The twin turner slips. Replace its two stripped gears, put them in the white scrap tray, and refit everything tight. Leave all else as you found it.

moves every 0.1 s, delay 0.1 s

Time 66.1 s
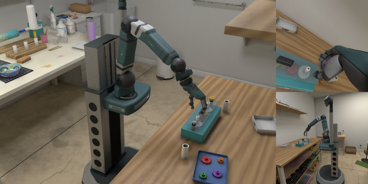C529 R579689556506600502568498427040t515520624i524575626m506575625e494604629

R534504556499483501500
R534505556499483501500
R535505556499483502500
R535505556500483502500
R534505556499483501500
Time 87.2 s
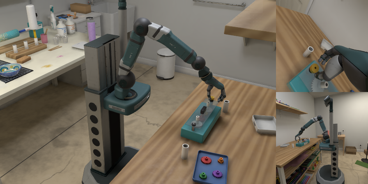C529 R613702601499600500596501471034t512520624i524569625m506569625e510607629

R484500502t504507499
R485499502t504503500
Rt503498501
Rt501495501
Rt501495501
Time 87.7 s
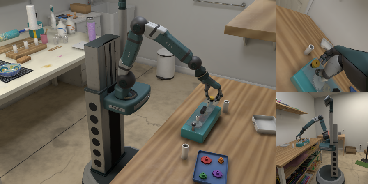C529 R609702602500600500595500470025t515529624i524569625m506570625e506606630

R499500500
R494500503
R490500507500499500500t500499500
R495499510500498500500
R503500511500497501500
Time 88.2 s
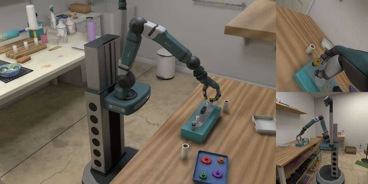C529 R607702603501600500596499471033t515525624i524575626m506570625e505606630

R505500513500497501500i499492499
R503500513500497500500i499492499
R501500512500497500500i499493499
R500501513500497500500i499494499
R498501513i500496500m501495499
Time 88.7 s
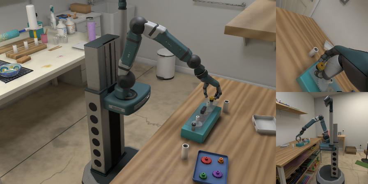C529 R609702608500600500597500475032t515524624i523568625m506574626e505606631

R497500510500498500500i500501500m501493498
R501500504i501503501m500491498
R507501498m499490498
R514501493501502500500m499491498
R516500489i500501500
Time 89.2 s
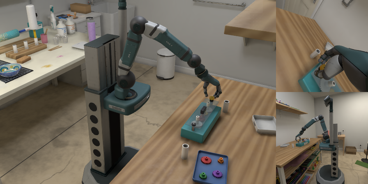C529 R610702610500600499597500477029t515524624i524569626m507568625e506606631

R510499487500502500500m500499500
R502499489500502500500m500503501
R497500489500502500500m500504501
R496500489500502500500t495505499m500504501
R499500488500502500500t494507499
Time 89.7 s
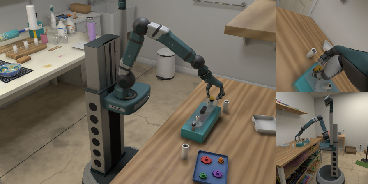C529 R613702605500600500596500473035t519519625i524569626m506568625e509607630

R503500488500502500500t494509499m500501500
R506500490t496510499
hold
R493500499500500499500t501509499
R483500502500501499500t503506499
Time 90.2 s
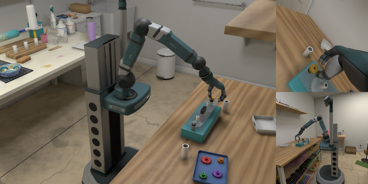C529 R613702601499600500596501471029t511525624i524569626m506569625e511607629

R485499502t504503499
Rt503497500
Rt502495501
Rt501495501
R500500501501501500500
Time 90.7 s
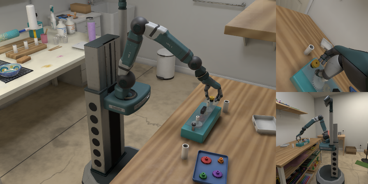C529 R609702602500600500595500470028t515526624i524569626m506569625e506606630

R503500507505505499500
R505500512509511497500
R503500509512515495500
R499500502512518494500
R498500498512518493500
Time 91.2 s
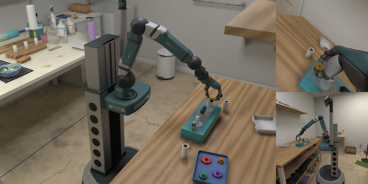C529 R610702605507599513589500454030t515525624i524569626m506569625e506606630

R498500498512518492500t500505500i500495500m500495500
R497500499511517491500
R497501498510516491500t500501500i500494500m500495500
R498501498506509494500t500499500i500494500m500495500
R500501499501501499500t500504499i500498499m500499499
